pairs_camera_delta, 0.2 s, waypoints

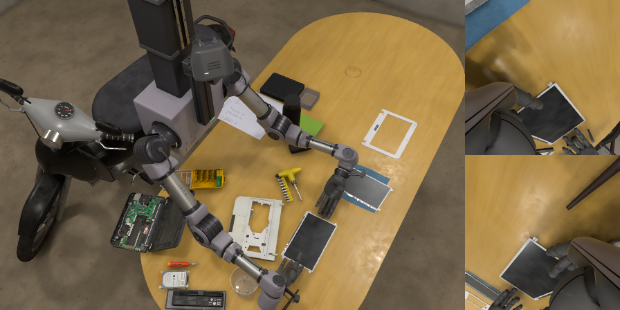R 255 396 1692, 52 -78 34, 12 46 88, 96, tips 15 -12 123, 28 125 114, 5 100 125, -18 127 113, -40 102 103. L 393 207 1815, -53 59 -60, 3 -70 -72, 96, tips 15 12 123, 27 -111 122, 5 -132 119, -17 -112 120, -40 -101 104. Base. Camera 1695, -6 -59 -80

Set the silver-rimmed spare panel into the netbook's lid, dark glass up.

R: position x=-1 y=-5 z=+0 rotation rx=+1.4 ry=+0.6 rz=-0.4 thumb thumb_x=+0 thumb_y=+0 thumb_z=+0 index index_x=+1 index_y=+6 index_z=-5 middle middle_x=+0 middle_y=+0 middle_z=+0 ring ring_x=+0 ring_y=-5 ring_z=+4 little little_x=+0 little_y=+0 little_z=+0 | L: position x=-5 y=+2 z=-2 rotation rx=-1.9 ry=-0.6 rz=+0.5 thumb thumb_x=+0 thumb_y=+0 thumb_z=+0 index index_x=+0 index_y=+0 index_z=+0 middle middle_x=+0 middle_y=-6 middle_z=-5 ring ring_x=+0 ring_y=+1 ring_z=+0 little little_x=-1 little_y=-1 little_z=-1 | base forward=+0 left=+0 turn_left=+0.0
